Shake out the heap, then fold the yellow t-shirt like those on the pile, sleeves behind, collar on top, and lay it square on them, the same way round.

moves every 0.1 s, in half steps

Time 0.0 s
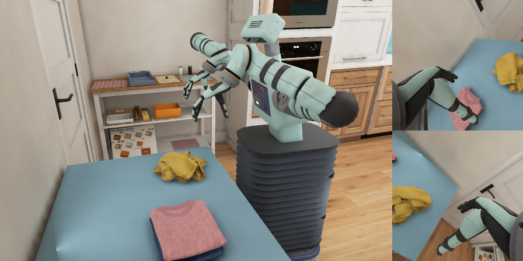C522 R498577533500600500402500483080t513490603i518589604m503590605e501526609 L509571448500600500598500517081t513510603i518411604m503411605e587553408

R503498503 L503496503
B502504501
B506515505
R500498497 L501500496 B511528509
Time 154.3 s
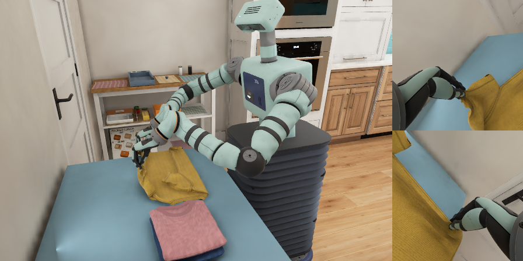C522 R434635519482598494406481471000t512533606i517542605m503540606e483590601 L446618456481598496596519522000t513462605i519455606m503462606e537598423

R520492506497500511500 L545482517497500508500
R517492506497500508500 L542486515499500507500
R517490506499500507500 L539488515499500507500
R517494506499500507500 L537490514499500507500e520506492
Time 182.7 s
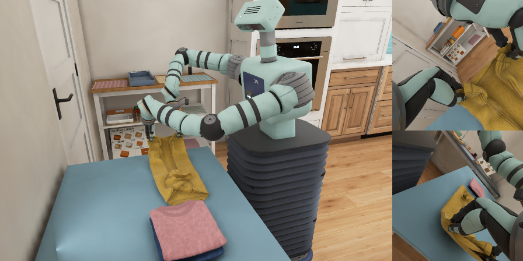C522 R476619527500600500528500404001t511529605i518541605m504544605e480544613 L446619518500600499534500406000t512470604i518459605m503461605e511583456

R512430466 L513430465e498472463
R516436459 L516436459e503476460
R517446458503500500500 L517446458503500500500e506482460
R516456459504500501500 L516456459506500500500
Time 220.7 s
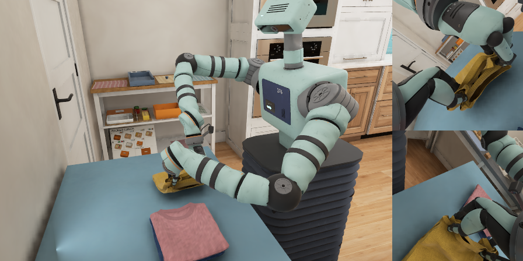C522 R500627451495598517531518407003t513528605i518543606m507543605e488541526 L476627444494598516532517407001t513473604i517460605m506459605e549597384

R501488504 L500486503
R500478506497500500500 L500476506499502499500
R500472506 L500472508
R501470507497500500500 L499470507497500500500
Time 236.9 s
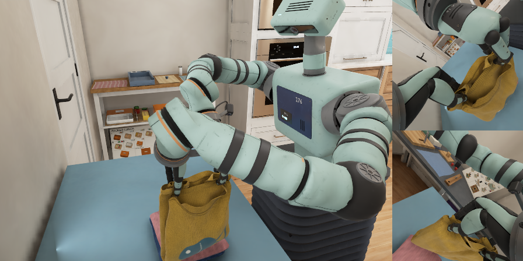C522 R511581375500600500533500405003t514528605i518544606m507543605e508536469 L486581367500600500532500405001t513473604i517460605m506459604e559562337

R501520513497500500500 L501520510497500500500
R496518521496500499500 L497518520496500499500
R491518531496500499500 L491516528494500497500
R488518537493500499500 L490516535493500499500
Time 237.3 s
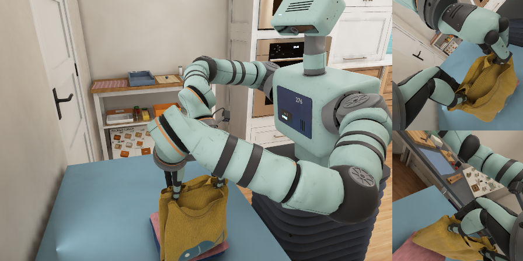C522 R509586379500600498533498405003t514528605i518544606m507543605e504539474 L485586370501600498532497405001t513473604i517460605m506459604e558564338

R490518538490500496500 L488518539492500497500
R490516541489500494500e471518548 L488518539490500496500
R490518541486500494500 L488518539489500497500
R488520539486500494500i497480490 L490518538489500497500
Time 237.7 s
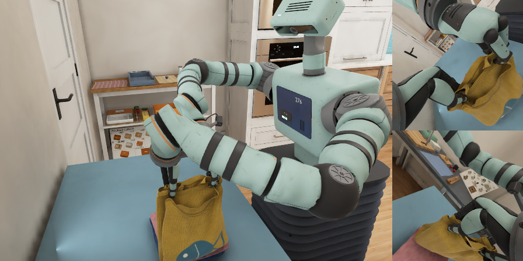C522 R506592388504599487532487406002t514528605i518544606m507543605e498542486 L482592379504599489532488406001t513473604i517460605m506459604e553565342

R490522538486498494500 L488520537489500497500
R491522537487498496500 L490522535489500497500
R490522535487500496500 L491520534489500497500
R491522531487500496500 L491520531489500497500
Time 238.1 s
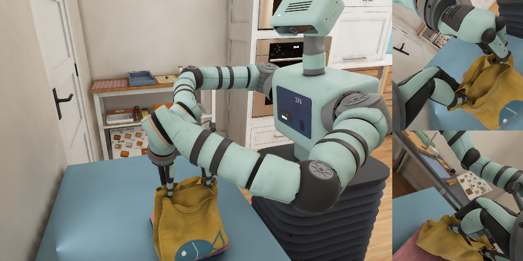C522 R504597395508597477532476408002t514529605i519544606m507544605e493550497 L480597386506598481532479407001t513473604i517460605m506459604e548566346

R493522530487500496500 L491520531492500497500
R494518528489500494500 L493518527492500497500
R493518527490500496500 L494516525492500497500
R494518523492500497500 L494516523493500499500
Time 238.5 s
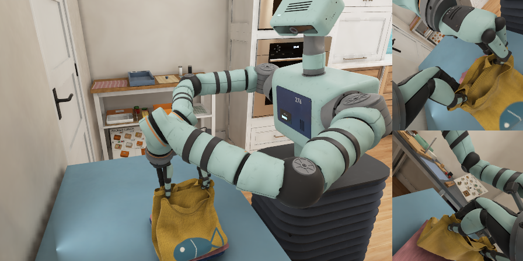C522 R502602400511595469531467411002t514529605i519544606m507544606e492559505 L478602392509596474531473409001t513473604i517460605m506459604e544567351

R496516521493500499500 L496516521494500500500
R497514520493500499500 L497514520494500500500
R497512517493500499500 L497512517496500499500
R500506511 L498506510
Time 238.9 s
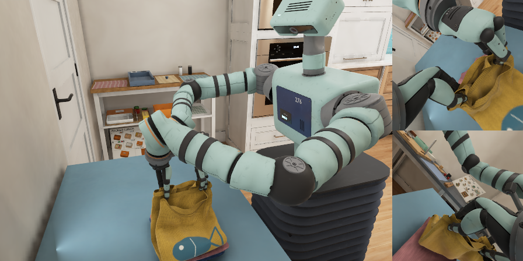C522 R500606404512593465530463412002t514529605i519545606m507544606e492565511 L477606396510595471531469410001t513473604i517460605m506459604e541568354

Re501502501
hold
hold
hold
R501498501
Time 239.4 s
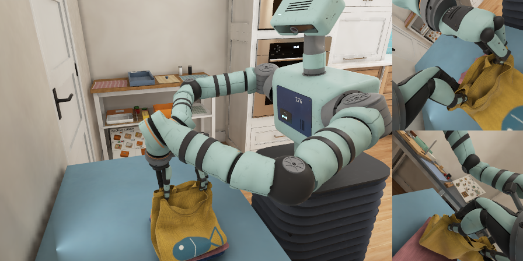C522 R501606404512593465530463412002t514529605i519545606m507544606e492565511 L477606395510595471531469410001t513473604i517460605m506460604e541569355

hold
hold
hold
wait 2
R500502508497500497500 L500504508496500499500
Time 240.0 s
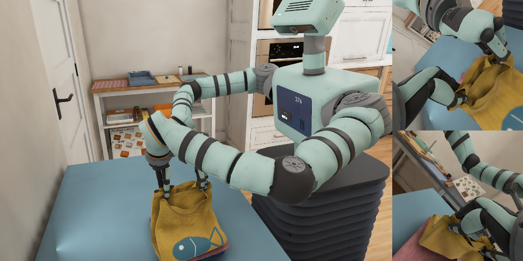C522 R500606404512593464530462412002t514529605i519545606m507544606e492565511 L477606396510595471531469410001t513473604i517460605m506460604e541568355

R497510517494500497500 L497512517494500497500
R497516523493500499500 L494514523493500499500
R496516524492500497500 L496516524493500499500
R496520524487500496500 L497518525492500497500
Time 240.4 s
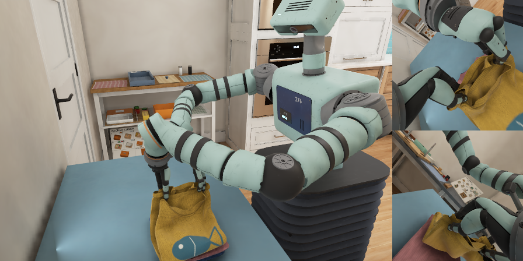C522 R499610408514591460529458414002t514529605i519545606m507544606e493571516 L475610399512594467530465412001t513473604i517460605m506460604e538569359

R496524527484500496500 L494520525489500497500
R494526528484500496500 L494526528484500496500
R494528528483500494500 L494528528484500496500
R494530528482500493500 L494528528484500496500
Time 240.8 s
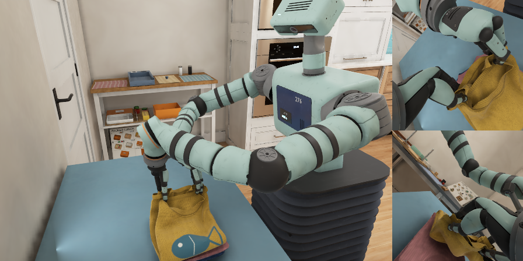C522 R497617414518583448527445421002t514530605i519545606m507544606e498585524 L474617406515588456529453417001t513473604i517460605m506460604e534570366

R494530528482500493500 L496528527483500494500
R496530524483500494500m497489494 L494528525484500496500
R497528523484500496500 L494526523486500497500
R497526520487500496500 L497524520487500496500
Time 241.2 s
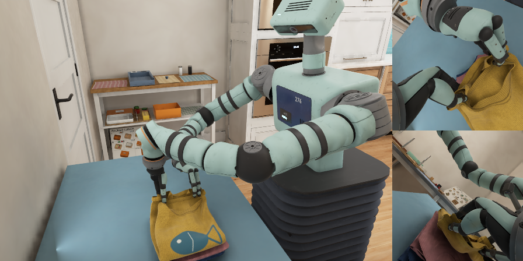C522 R496623420521575438525434429002t514530605i519545606m504544606e506599528 L472623411519582446527443423001t513473604i517460605m505460604e530571376

R498524516487500496500i497478489m500488494 L497522517487502496500
R497520514487500496500 L498520516489502497500
R498516513489500497500i497478489 L498516513490500498500
R501510507 L501508507
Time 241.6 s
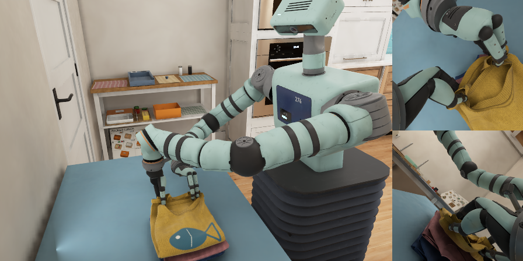C522 R495628422523569432523428435002t513530605i518545606m503544606e513607529 L471628414521577439525436428001t513473604i517460605m505460604e528572385

hold
L504498499500500500500
hold
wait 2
R503496497 L503496497
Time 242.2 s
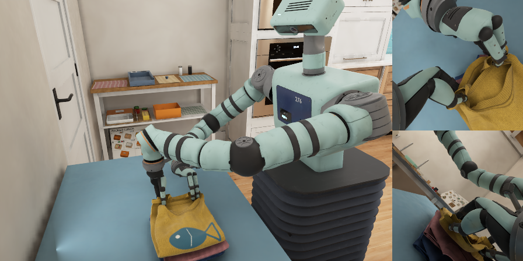C522 R495628422523569432523428435002t513530605i518545606m503544606e513607529 L471628414521577439525436428001t513473604i517460605m505460604e527573385

R501496496
L504496499
hold
hold
hold
